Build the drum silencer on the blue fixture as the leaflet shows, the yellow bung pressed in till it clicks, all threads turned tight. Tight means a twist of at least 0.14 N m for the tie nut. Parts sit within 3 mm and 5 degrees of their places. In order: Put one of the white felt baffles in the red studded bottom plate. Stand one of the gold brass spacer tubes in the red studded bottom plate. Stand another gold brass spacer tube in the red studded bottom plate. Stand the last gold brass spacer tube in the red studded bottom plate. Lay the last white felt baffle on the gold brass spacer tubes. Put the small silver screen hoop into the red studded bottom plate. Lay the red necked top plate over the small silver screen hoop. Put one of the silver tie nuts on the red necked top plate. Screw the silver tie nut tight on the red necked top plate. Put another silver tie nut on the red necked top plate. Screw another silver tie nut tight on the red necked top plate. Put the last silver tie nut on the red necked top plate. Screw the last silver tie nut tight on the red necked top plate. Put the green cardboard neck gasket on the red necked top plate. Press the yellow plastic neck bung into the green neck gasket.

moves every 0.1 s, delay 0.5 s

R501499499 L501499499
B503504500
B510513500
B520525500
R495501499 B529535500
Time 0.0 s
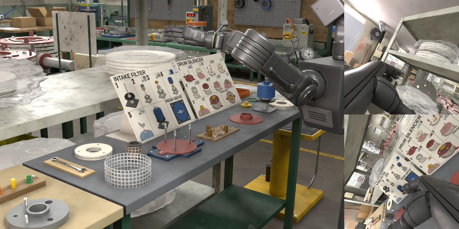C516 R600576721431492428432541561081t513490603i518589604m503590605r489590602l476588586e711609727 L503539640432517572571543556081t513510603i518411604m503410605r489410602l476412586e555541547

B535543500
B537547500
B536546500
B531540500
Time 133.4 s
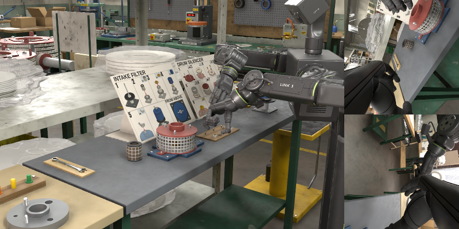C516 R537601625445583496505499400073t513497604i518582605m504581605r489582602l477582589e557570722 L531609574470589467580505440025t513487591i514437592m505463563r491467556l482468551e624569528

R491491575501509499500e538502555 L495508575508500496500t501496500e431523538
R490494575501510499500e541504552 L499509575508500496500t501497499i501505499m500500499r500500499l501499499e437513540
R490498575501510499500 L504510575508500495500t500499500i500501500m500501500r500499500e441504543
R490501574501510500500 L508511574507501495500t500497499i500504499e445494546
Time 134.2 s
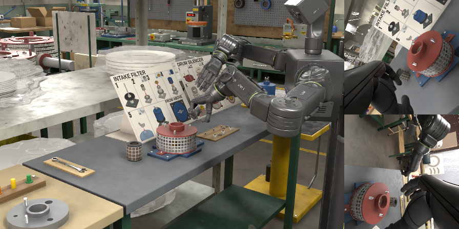C516 R530593670446584506487499401073t513497604i518582605m504581605r489582602l477582589e574568758 L522614618477596484581510442013t514479590i515445591m505463562r491466555l482467550e579586540

R498502527e516501510 L527519566505500494500e465471560
R500501514501502500500e508502505 L530523564505500493500e470469564
R500500505e502503501 L532524562504500493500e474463566
L535525559504500493500e480468569
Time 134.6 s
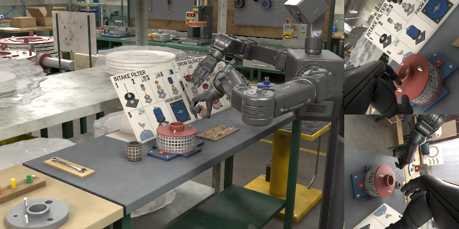C516 R527594691447584511478499403073t513497604i518582605m504581605r489582602l477582589e588570771 L525617641483598491581509443012t514478591i515443591m505464563r491466555l482467550e563583554

L537524555503500493500e486470570
L537523550503500493500e490483563
L532519540502500494500e494495552
L526514531502500495500e496504537
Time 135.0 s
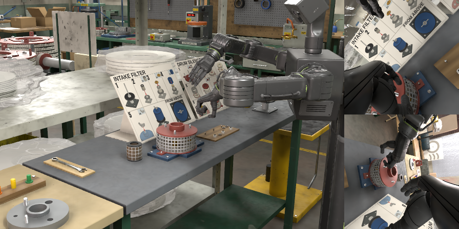C516 R526595700448584514474500404073t513497604i518582605m504581605r489582602l477582589e595571776 L533624662489599496582506443013t514478590i515443591m505463562r492467556l482467550e551575572

L517509519
L510504509
L505501503
hold
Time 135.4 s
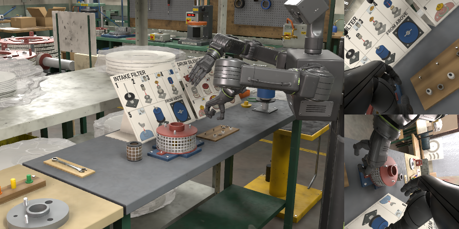C516 R526595701448584514473500404073t513497604i518582605m504581605r489582602l477582589e595572776 L544631679497600498582502443013t514478590i515443591m505463562r492467556l482467550e545566594

hold
hold
hold
hold
